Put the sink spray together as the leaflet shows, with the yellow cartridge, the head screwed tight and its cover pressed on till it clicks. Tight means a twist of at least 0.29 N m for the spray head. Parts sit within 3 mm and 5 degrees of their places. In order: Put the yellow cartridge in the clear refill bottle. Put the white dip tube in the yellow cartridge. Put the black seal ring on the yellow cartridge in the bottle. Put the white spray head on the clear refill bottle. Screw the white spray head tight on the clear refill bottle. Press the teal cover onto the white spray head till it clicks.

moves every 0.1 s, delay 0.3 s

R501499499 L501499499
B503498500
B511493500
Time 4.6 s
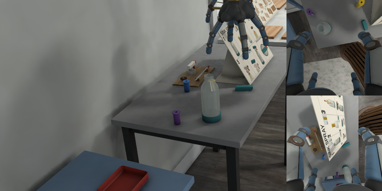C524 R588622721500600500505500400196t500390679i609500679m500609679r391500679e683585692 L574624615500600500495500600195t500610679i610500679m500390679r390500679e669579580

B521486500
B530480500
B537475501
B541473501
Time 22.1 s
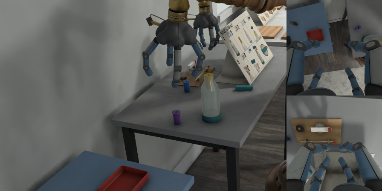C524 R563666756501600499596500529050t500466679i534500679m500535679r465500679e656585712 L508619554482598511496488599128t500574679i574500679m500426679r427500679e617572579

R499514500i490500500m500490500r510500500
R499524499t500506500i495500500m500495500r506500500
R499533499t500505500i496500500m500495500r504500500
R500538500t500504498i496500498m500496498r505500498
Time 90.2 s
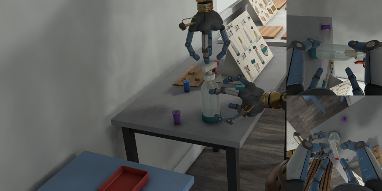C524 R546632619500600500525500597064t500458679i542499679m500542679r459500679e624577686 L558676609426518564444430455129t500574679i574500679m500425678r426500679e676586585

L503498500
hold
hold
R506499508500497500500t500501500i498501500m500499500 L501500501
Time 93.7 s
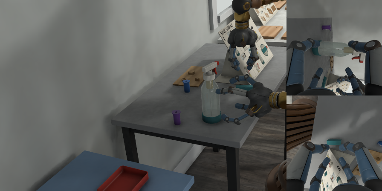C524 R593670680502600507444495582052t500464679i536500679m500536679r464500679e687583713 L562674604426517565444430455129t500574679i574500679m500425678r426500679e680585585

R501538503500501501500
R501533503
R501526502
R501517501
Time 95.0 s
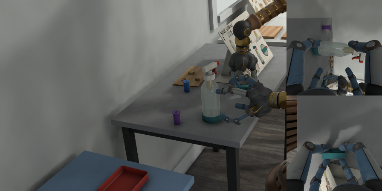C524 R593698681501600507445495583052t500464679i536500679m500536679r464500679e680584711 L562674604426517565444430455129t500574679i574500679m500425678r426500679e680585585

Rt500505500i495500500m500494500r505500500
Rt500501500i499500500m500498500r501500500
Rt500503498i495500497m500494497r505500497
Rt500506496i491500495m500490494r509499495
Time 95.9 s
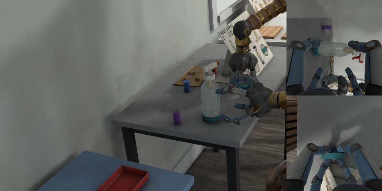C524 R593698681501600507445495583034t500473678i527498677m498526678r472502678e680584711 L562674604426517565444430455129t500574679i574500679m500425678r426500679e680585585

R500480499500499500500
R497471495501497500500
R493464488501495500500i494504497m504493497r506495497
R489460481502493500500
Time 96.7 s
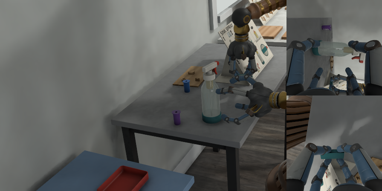C524 R590680676500600508439494579035t500473678i527499678m498527678r472501677e682584711 L562674604426517565445430455129t500574679i574500679m500425678r426500679e680585585

R484458470503488501500
R483457471503488501500
R483457470503489501500i494506497m506494497
R483459469503488501500
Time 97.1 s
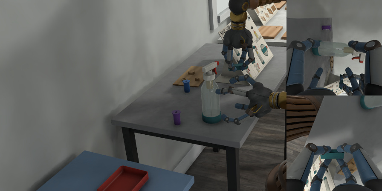C524 R582662663497599513426489566035t500472678i527499678m498527678r472501678e673585709 L562674604426517565444430455129t500574679i574500679m500425678r426500679e680585585

R482461469503488501500
R481464467503487502500
R480469464503485503500
R479473461503484503500
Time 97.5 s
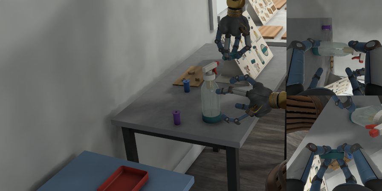C524 R574643650492598517415484551035t500472678i527499678m499527678r472501678e660586703 L562674604426517565444430455129t500574679i574500679m500425678r426500679e680585585

R478475460503484503500
R478477461503484503500
R479478463502485504500
R483482470501488503500
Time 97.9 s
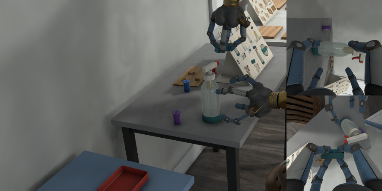C524 R564629634484597519407479530035t500472678i527499678m499527678r472501678e645584695 L562674604426517564444430455129t500574679i574500679m500425678r426500679e680585585

R489488480501491502500
R494493489500495502500
hold
R501498501
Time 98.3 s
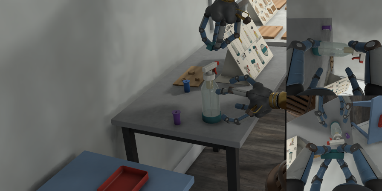C524 R553620618476595519404474508035t500472678i527499678m499527678r472501678e631579685 L562674604426517564444430455129t500574679i574500679m500425678r426500679e680585585

hold
hold
hold
hold
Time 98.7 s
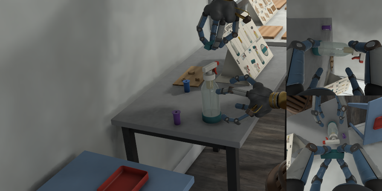C524 R551618615473595519404472504035t500472678i527499678m499527678r472501678e629578684 L562674604426517565444430455129t500574679i574500679m500425678r426500679e680585585

R501500502
hold
R501499502
hold
hold
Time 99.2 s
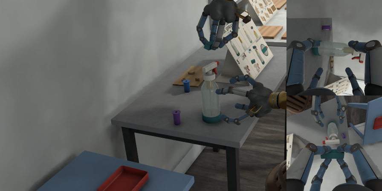C524 R551618615473595518404472504035t500472678i527499678m499527678r472501678e630578684 L562674604426517565444430455129t500574679i574500679m500425678r426500679e680585585

R499505502501499499500
R497513503502498499500
R494522503502497498500
R492528503503497498500
R494527504502497499500
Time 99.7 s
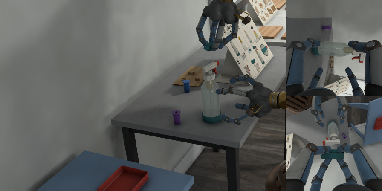C524 R551620616474595519404473502035t500472678i527499678m499527678r472501678e629578684 L562674604426517565444430455129t500574679i574500679m500425678r426500679e680585585

R497523503501498499500
R499516502
R500509501
R501505501
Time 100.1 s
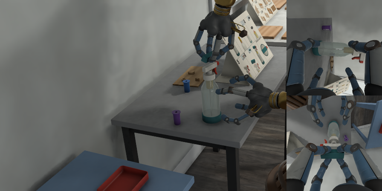C524 R548632617476595522403476497035t500472678i527499678m499527678r472501678e628577684 L562674604426517565444430455129t500574679i574500679m500425678r426500679e680585585

R502504502
R501503502
R500502502
R499501502
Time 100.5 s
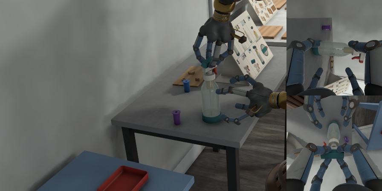C524 R547636617476595522403476497035t500472678i527499678m499527678r472501678e628577683 L562674604426517565444430455129t500574679i574500679m500425678r426500679e680585585

R499500503
R499499503
R499499504498500498500
R498500505493500493500
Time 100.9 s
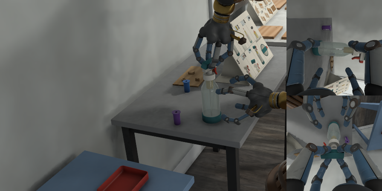C524 R547637617476595522403476497035t500472678i527499678m499527678r472501678e628578684 L562674604426517565444430455129t500574679i574500679m500425678r426500679e680585585

R497500505489500489500
R496500505487500488500
R496500505488500488500
R499500504492500492500
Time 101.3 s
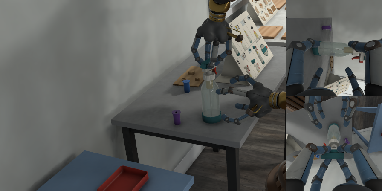C524 R546638618483597515402483499035t500472678i527499678m499527678r472501678e628578685 L562674604426517565444430455129t500574679i574500679m500425678r426500679e680585585

R500501502496500496500
Ri495506498r507494497
hold
hold
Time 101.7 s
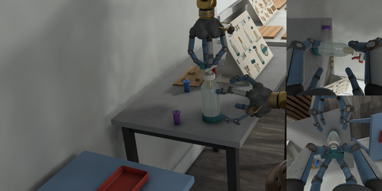C524 R545638619497600501400497500035t500472678i527499678m499527678r472501678e626577687 L562674604426517565444430455129t500574679i574500679m500425678r426500679e680585585

hold
R501500502
R501501501
R502503500
R502504500
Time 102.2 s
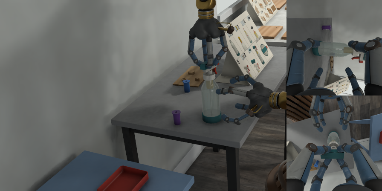C524 R545639619497600500400497500035t500472678i527499678m499527678r472501678e626577687 L562674604426517565444430455129t500574679i574500679m500425678r426500679e680585585

R502505501
R502506501
R501506501
R501504501
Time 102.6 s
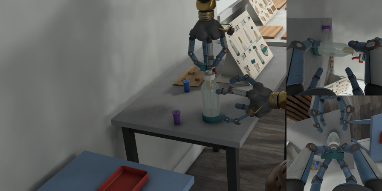C524 R545640619497600500400497500035t500472678i527499678m499527678r472501678e626577687 L562674604426517565444430455129t500574679i574500679m500425678r426500679e680585585

R502504501
R501505501
hold
hold
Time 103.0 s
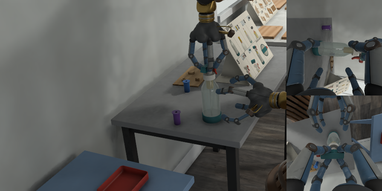C524 R546642619497600500400497500035t500473678i527499678m499527678r473501677e626577687 L562674604426517565444430455129t500574679i574500679m500425678r426500679e680585585

R502503501
R502502501
R501499501
R501496500
R502495500
R502495501
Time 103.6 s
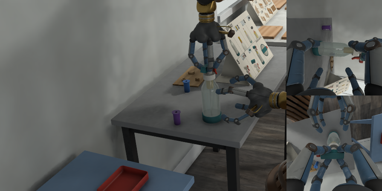C524 R546642619497600500400497500035t500473677i527499678m499527677r473501677e626577687 L562674604426517565444430455129t500574679i574500679m500425678r426500679e680585585

hold
hold
R500498501
hold
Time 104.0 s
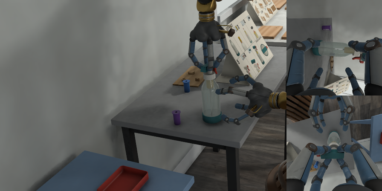C524 R546641619497600500400497500035t500472678i527499678m499527678r472501678e626578687 L562674604426517565444430455129t500574679i574500679m500425678r426500679e680585585

hold
hold
hold
hold
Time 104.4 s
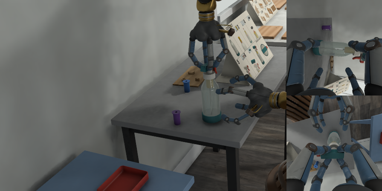C524 R545641619497600500400497500035t500472678i527499678m499527678r472501678e626577687 L562674604426517565444430455129t500574679i574500679m500425678r426500679e680585585

R502501501t499503499i495504498m504496499r505496498
R501503501t500501500i499501500m501499500r501499500
Rt500499500i501500500m500501500r499500500
Rt500498500i502500500m500501500r499500500
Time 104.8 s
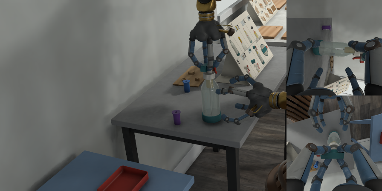C524 R545641619497600500400497500035t500472678i527499678m499527678r472501678e626577687 L562674604426517565444430455129t500574679i574500679m500425678r426500679e680585585

Rt500498500i502501500m501502500r498499500
Rt500497500i503501500m501503500r497499500
R502497502t500493500i508501500m501508500r493499500
R501493502t500491500i509501500m501509500r492499500
R501486501t500494501
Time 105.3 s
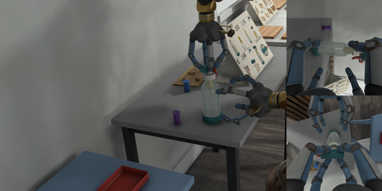C524 R545642619497600500400497500039t500470678i529498678m498528678r471502678e626577687 L562674604426517565444430455129t500574679i574500679m500425678r426500679e680585585

R501479501i503501501m501504501r496499501
R501471501
R501465501
R501464501
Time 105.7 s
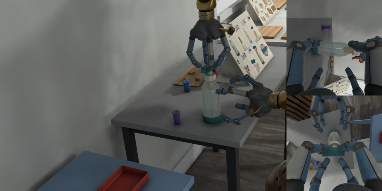C524 R546638619497600500400497500056t500462678i538499678m499537678r463501678e626578687 L562674604426517565444430455129t500574679i574500679m500425678r426500679e680585585

R501468501
R501477501
R501485501
R501492501
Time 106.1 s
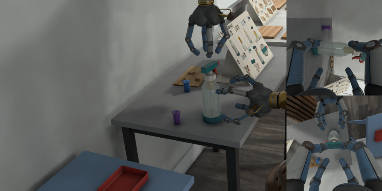C524 R546624619497600500400497500058t500461679i539500679m500539679r461500679e624577687 L562674604426517565444430455129t500574679i574500679m500425678r426500679e680585585

hold
hold
hold
L505498498
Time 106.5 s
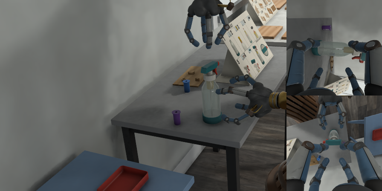C524 R546617619497600500400497500058t500461679i538500679m500539679r461500679e622576686 L562674604426517565444430455129t500574679i574500679m500425678r426500679e680585585

L510497493
L517496488
L523494483
L526493481
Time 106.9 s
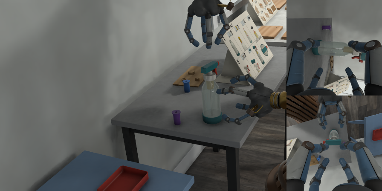C524 R546617619497600500400497500058t500461679i538500679m500539679r461500679e622576686 L563674603426517565444430455129t500574679i574500679m500425678r426500679e681585585

L525494482
L518495486
L511497491
L505498497
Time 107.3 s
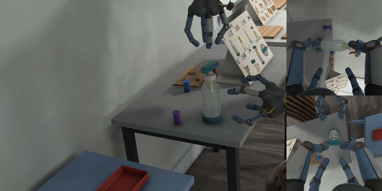C524 R546617619497600500400497500058t500461679i538500679m500539679r461500679e622576686 L573672595426518564444430455129t500574679i574500679m500425678r426500679e688584585

hold
hold
hold
hold
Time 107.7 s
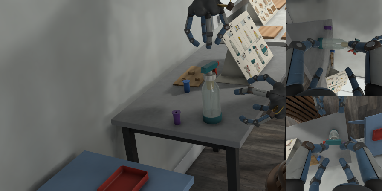C524 R546617619497600500400497500058t500461679i538500679m500539679r461500679e622576686 L577671591426517565444430455129t500574679i574500679m500425678r426500679e691584585

hold
hold
hold
hold
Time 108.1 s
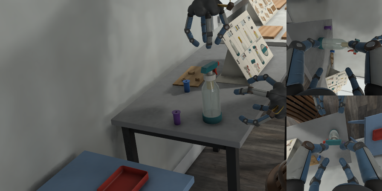C524 R546617619497600500400497500058t500461679i538500679m500539679r461500679e622576686 L577671591426517565444430455129t500574679i574500679m500425678r426500679e691584585

hold
hold
hold
hold
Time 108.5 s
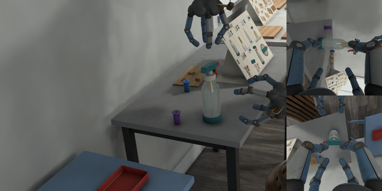C524 R546617619497600500400497500058t500461679i538500679m500539679r461500679e622576686 L577671591426517565444430455129t500574679i574500679m500425678r426500679e691584585

done
